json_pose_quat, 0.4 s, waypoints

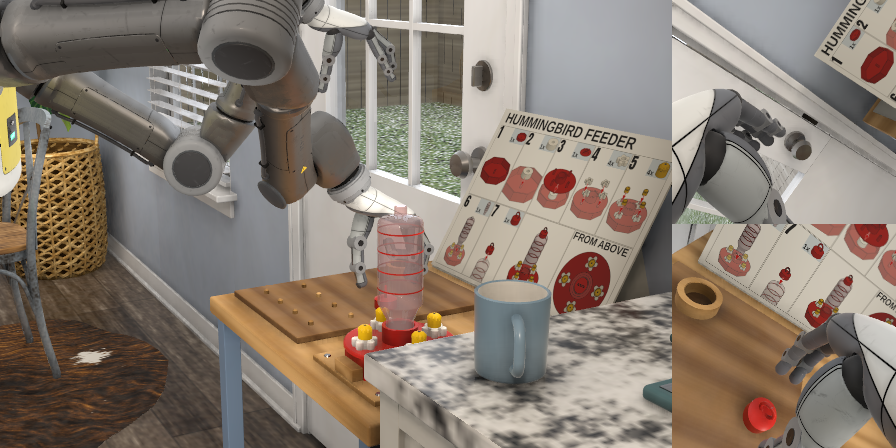R 657 -138 62, -1 0 -100, 99 13 -1, 64, tips 12 11 134, 26 91 136, 7 91 136, -11 43 71. L 698 213 312, 18 26 -95, -98 3 -18, 104, tips 9 10 133, 25 -112 135, 6 -113 135, -11 -113 131. Base. Camera 280 -1519 508, 21 95 -25, 98 -22 -1
{"right": {"position": [0.657, -0.138, 0.062], "rotation": [0.002, -0.659, -0.752, 0.003], "gripper": 0.064, "thumb": [0.012, 0.011, 0.134], "index": [0.026, 0.091, 0.136], "middle": [0.007, 0.091, 0.136], "ring": [-0.011, 0.043, 0.071]}, "left": {"position": [0.698, 0.213, 0.312], "rotation": [0.160, -0.695, 0.701, 0.030], "gripper": 0.104, "thumb": [0.009, 0.010, 0.133], "index": [0.025, -0.112, 0.135], "middle": [0.006, -0.113, 0.135], "ring": [-0.011, -0.113, 0.131]}, "base": [0.000, 0.000, 0.000]}

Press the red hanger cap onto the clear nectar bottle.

{"right": {"position": [0.657, -0.138, 0.040], "gripper": 0.055, "thumb": [0.013, 0.016, 0.134], "index": [0.026, 0.087, 0.136], "middle": [0.007, 0.086, 0.136]}, "left": {"rotation": [0.157, -0.695, 0.701, 0.029]}, "base": [0.000, 0.000, 0.001]}
